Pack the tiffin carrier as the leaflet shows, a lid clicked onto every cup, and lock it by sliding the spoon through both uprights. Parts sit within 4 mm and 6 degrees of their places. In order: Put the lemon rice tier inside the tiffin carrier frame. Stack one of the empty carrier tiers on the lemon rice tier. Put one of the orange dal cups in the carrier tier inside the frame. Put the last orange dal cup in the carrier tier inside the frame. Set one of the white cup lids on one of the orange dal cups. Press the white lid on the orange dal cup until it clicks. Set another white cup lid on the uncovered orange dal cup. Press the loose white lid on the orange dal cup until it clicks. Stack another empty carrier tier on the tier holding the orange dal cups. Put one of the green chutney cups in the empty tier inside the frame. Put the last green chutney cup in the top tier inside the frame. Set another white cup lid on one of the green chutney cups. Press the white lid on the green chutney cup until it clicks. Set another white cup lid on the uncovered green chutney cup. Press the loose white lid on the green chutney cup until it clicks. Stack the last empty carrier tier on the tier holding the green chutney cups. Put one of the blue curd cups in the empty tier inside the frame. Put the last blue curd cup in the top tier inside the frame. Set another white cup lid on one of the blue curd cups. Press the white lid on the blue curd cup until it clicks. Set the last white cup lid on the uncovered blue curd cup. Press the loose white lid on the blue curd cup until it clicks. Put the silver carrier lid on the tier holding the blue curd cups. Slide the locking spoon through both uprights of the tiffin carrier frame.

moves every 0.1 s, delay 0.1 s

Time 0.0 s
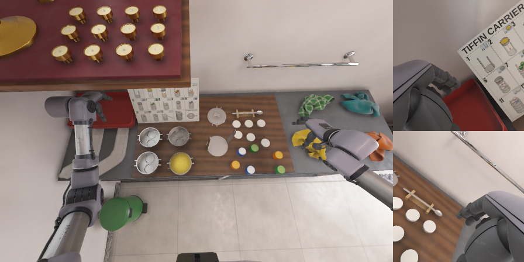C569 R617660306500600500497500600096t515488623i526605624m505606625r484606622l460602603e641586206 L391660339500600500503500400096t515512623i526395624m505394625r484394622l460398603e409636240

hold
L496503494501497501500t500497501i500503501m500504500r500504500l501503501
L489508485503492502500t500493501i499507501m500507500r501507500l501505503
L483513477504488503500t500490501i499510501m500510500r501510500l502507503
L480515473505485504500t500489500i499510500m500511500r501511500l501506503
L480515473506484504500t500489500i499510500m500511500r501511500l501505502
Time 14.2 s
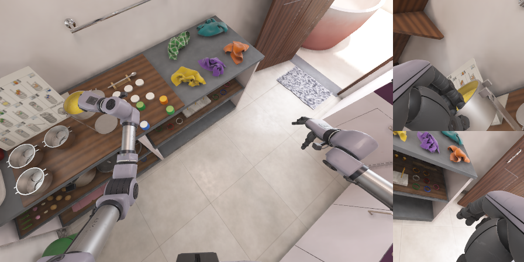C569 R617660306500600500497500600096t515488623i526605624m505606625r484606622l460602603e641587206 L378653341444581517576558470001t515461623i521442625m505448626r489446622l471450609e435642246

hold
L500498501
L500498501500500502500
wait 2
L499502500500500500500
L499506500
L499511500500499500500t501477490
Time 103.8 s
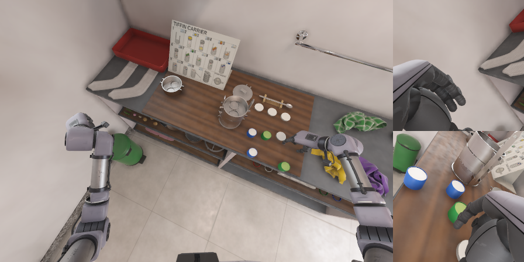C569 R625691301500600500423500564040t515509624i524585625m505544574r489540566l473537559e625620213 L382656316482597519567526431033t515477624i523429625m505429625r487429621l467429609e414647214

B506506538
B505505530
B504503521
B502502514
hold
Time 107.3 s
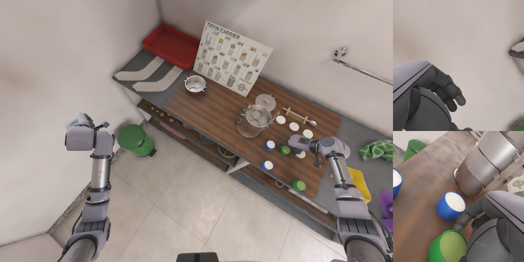C569 R624703300500600500423500564029t515515624i523575625m505544572r489540563l473537558e618627216 L382656316482597519567526431033t515477624i523429625m505429625r487429621l467429609e414647214

R490460502500498500500i499492499m500500497l500500498
R478460504500495501500m500500497r500500497l500500498
R466467506500493501500
R458475507500492500500m500500497r500501498l500501498
R455477507500491500500
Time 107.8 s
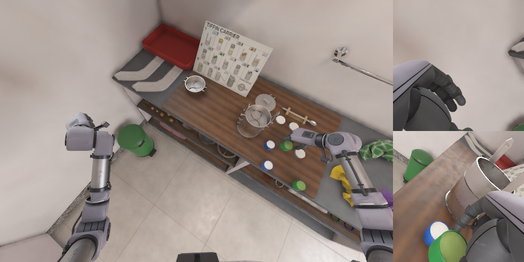C569 R615684302500600500419500559028t515516624i523574625m505544568r489540560l473537555e625619212 L382657316482597519567526431033t515477624i523429625m505429625r487429621l467429609e414647214

R456477508500491501500
R456477508500490501500m500501499r500501499l500501499
R456477508500490500500
R456477508500491500500
R457476511500491501500
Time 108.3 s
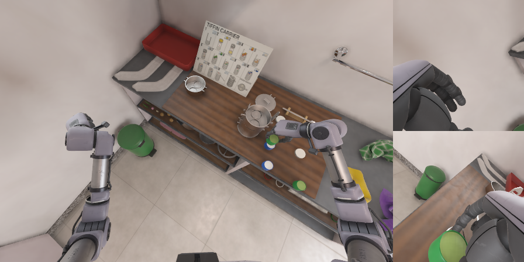C569 R591671306500600500410500544028t515516624i523574626m505544565r488542558l473539553e616629217 L382656316482597519567526431033t515477624i523429625m505429625r487429621l467429609e414647214

R460476516500490501500
R472479526499492500500
R491486538
R506490547500499500500
R514493548
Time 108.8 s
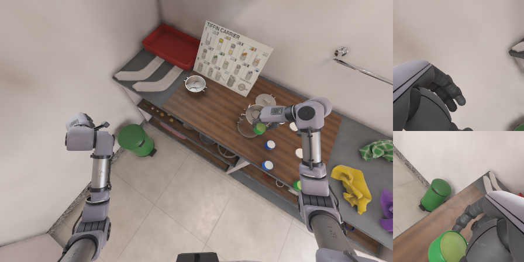C569 R574660318500600500405500531029t515516624i523574626m505545565r488542558l473539553e596637238 L382656315482597519567526431033t515477624i523429625m505429625r487429621l467429609e414647214

R515495548
R515497547
R512503538
R506512522
R502516508
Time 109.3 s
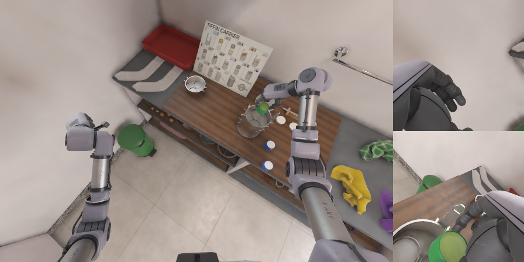C569 R581658343499600499405499530029t515516624i523574626m505545565r488542558l473539553e587625263 L382656316482597519567526431033t515477624i523429625m505429625r487429621l467429609e414647214

hold
hold
R501500501
hold
hold
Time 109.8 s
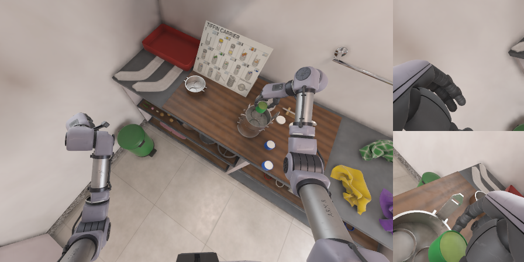C569 R582662345500600500405500531029t515516624i523574626m505545565r488542558l473539553e585624264 L382656316482597519567526431033t515477624i523429625m505429625r487429621l467429609e414647214

R501509500500501500500
R502519499
R501525499
R501525500
R500520500
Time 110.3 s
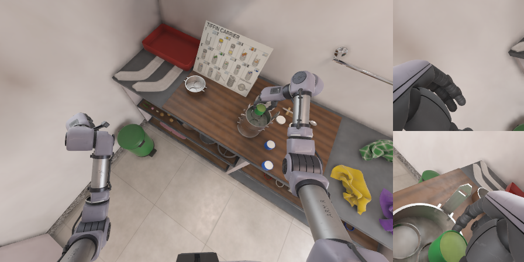C569 R582669345500600500405500532029t515516624i523574626m505545565r488542558l473539553e584625264 L382656315482597519567526431033t515477624i523429625m505429625r487429621l467429609e414647214

R500513500
R500510500
R500508500
hold
R500501500
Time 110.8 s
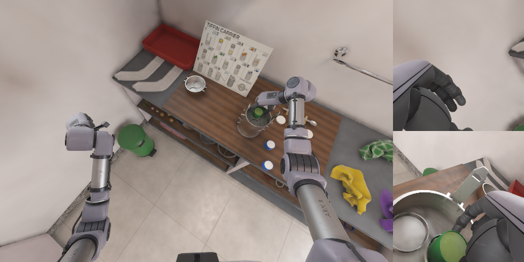C569 R582677345500600500405500532028t515516624i523574625m505545565r488542558l473539553e583626264 L382656316482597519567526431033t515477624i523429625m505429625r487429621l467429609e414647214

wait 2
R500502500t501504500i500497500
Rt500501500i500499500
Rt500499500i500501500
hold
Rt500499500i500501500
Rt500499500i500501500
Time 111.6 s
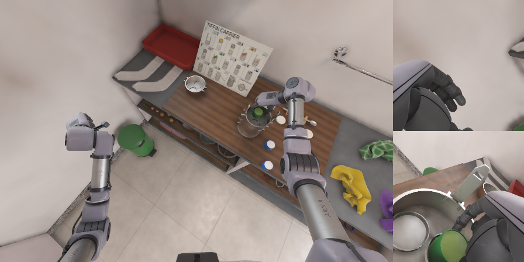C569 R582677345500600500405500532031t515514624i523576626m505545565r488542558l473539553e583626264 L382656316482597519567526431033t515477624i523429625m505429625r487429621l467429609e414647214

Rt500495500i500505500
Rt500496500i500504500
hold
Rt500498500
hold
hold
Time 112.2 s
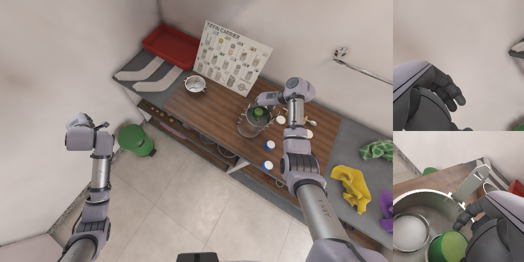C569 R582677345500600500405500532037t515510624i523580626m505545565r488542558l473539553e583626264 L382656316482597519567526431033t515477624i523429625m505429625r487429621l467429609e414647214

R500493500
R500480500
R500469500t500501500i500501500m500499504r500499503l500499503
R501463500t500502500m500500506r500499505l500499504
R499464493i500501500m500500506r500499506l500499505
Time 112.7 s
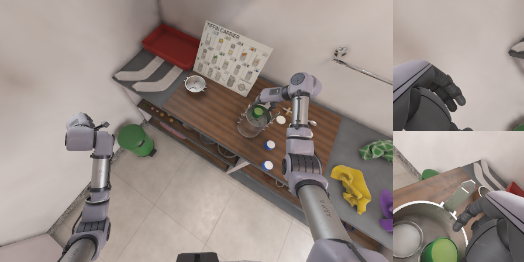C569 R582668345500600500405500532037t515510624i524580626m505544567r488541559l473538554e584626264 L382656316482597519567526431033t515477624i523429625m505429625r487429621l467429609e414647214

R496472480i500501500m500500505r500499505l500500504
R490487465m500499504l500500503
R486499456r500500502
R484506452r500500501
R485507452
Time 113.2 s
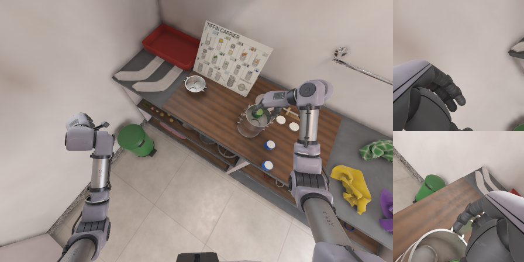C569 R578658329501600501405500532036t515511624i524581626m505543574r489540565l473538559e591633251 L382656316482597519567526431033t515477624i523429625m505429625r487429621l467429609e414647214

R490509452499499501500
R499512451499496501500
R512514455499492501500
R524516460499489501500
R533518465500487501500
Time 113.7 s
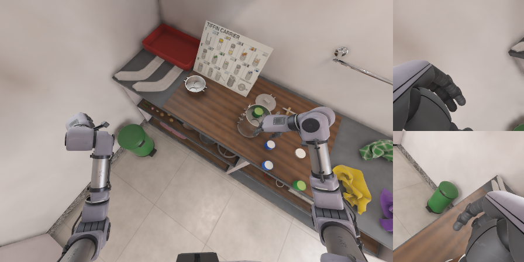C569 R578664304500600500403500524036t515511624i524581626m505543574r489540566l473538559e606636226 L382656316482597519567526431033t515477624i523429625m505429625r487429621l467429609e414647214

R535518468500487501500
R535518468499487500500
R535518468499488500500
R536518467500487500500
R536517467500487500500
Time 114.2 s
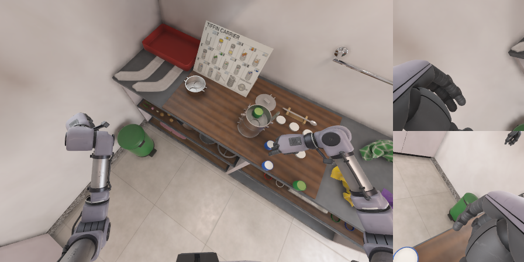C569 R597674286500600500400500499036t515511624i524581626m505543574r489540566l473538559e626618211 L382656316482597519567526431033t515477624i523429625m505429625r487429621l467429609e414647214

R535517468500487500500
R535518468500487500500
R534517469499487500500
R535517468499487500500
R534517468500487500500
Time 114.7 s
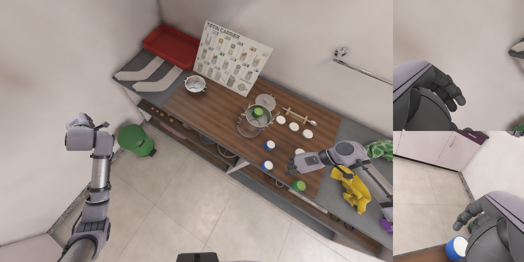C569 R616683268499600500403500475036t515511624i524581626m505543574r489540566l473538559e635603205 L382656316482597519567526431033t515477624i523429625m505429625r487429621l467429609e414647214

R534517468500487500500
R530515472500489499500
R522511479500492499500
R514507487499495500500
R506503495499498500500
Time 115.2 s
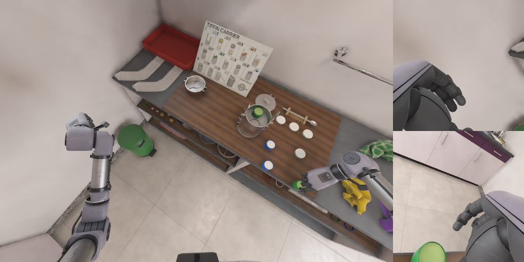C569 R632691253499600500410500456036t515511624i524581626m505543574r489540566l473538559e637599202 L382656315482597519567526431033t515477624i523429625m505429625r487429621l467429609e414647214

hold
hold
hold
R500509500500499499500t500497500i500503500
R501518501
R499521501
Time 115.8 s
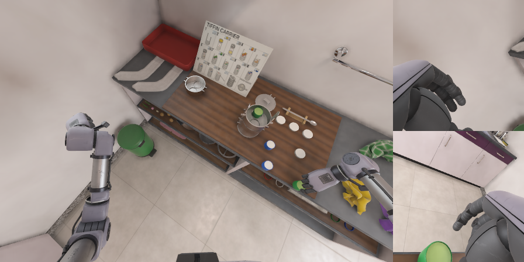C569 R633693253500600500411500455036t515511624i524582626m505543574r489540566l473538559e635603202 L382657316482597519567526431033t515477624i523429625m505429625r487429621l467429609e414647214

R500519501
R501517500
R500515500
R499509500
hold
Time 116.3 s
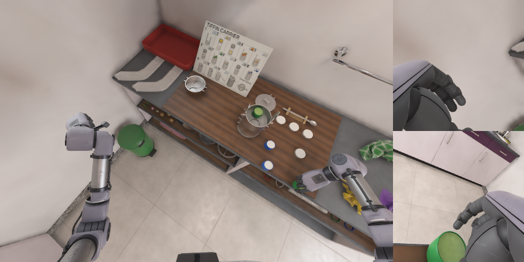C569 R633703253500600500411500455040t515509624i524584626m505543574r489540566l473538559e628616202 L382656316482597519567526431033t515477624i523429625m505429625r487429621l467429609e414647214

hold
hold
Rt500502500i500498500
Rt500506500i499495500
hold
Ri500495500
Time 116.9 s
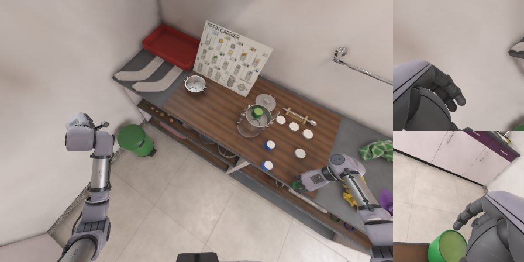C569 R633704253500600500411500455035t515512624i524581626m505543574r489540566l473538559e627617202 L382656316482597519567526431033t515477624i523429625m505429625r487429621l467429609e414647214

Rt500502500i499495500
Rt500502500i500495500
Rt500503500i500495500
Rt500504500i500498500
Rt500502500i500497499
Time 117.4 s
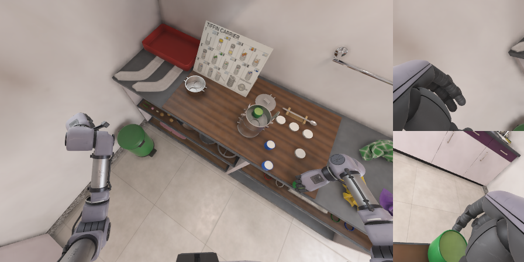C569 R633704253500600500411500455029t515515624i523575626m505543574r489540566l473538559e627617202 L382656316482597519567526431033t515477624i523429625m505429625r487429621l467429609e414647214

Rt501506500i500493499m500500498r500500498l500500498
R500498500m500500497r500500497
R501487500t501507499i500492499m500500497l500500497
R500474501t501508499m500500497r500500497
R494464507500502500500m500500497r500500497l500500498
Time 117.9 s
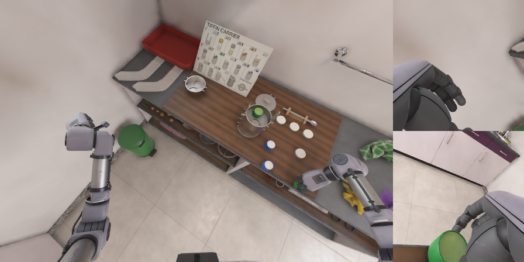C569 R633700253500600500411500455028t515516624i523574626m505543571r489540563l473538557e629614202 L382656316482597519567526431033t515477624i523429625m505429625r487429621l467429609e414647214

R485461513500505500500i499492499m500500497l500500498
R475468522500509501500m500500497r500500497l500500498
R467477529500512501500
R464483532500513501500m500500497r500501498l500501498
R464484532500513501500
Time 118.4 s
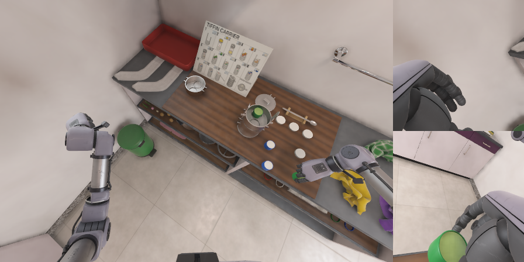C569 R621683264501600500405501468027t515516624i523574626m505543567r489540559l473538554e638597204 L382656316482597519567526431033t515477624i523429625m505429625r487429621l467429609e414647214

R464484533501513500500
R463484533501513500500m500501499r500501499l500501499
R464485532500513501500
R463484533500514501500
R464484533501513500500
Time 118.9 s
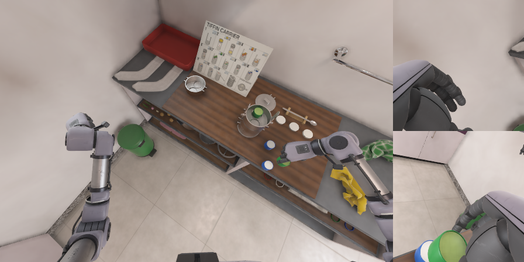C569 R601674282500600499400500493028t515516624i523573626m505544564r488542557l472540552e632610208 L382656316482597519567526431033t515477624i523429625m505429625r487429621l467429609e414647214

R464484533501513500500
R464484533500513500500
R464484533500513500500
R465484533500514500500
R468485534500513500500
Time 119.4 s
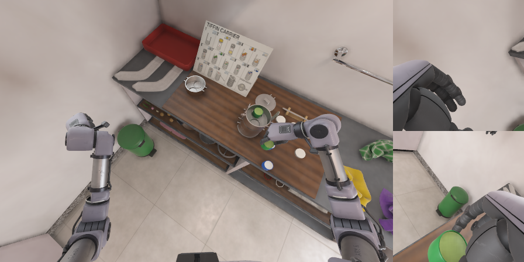C569 R581665300500600500402500518028t515516624i523573626m505544564r488542557l472540552e615630219 L382656316482597519567526431033t515477624i523429625m505429625r487429621l467429609e414647214

R477489538501510500500
R488493542501507500500
R501498541
R509501539
R510501533
